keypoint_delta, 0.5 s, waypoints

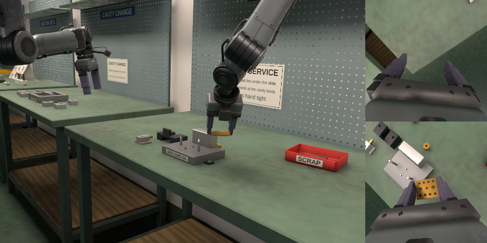R 117 227 986, -3 84 54, 100 3 0, 54. L -360 157 1358, 15 98 8, -14 10 -99, 94. Base. Camera 336, 0 20 98, 100 -2 0

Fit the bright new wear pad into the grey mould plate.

R468528560417457472370455549
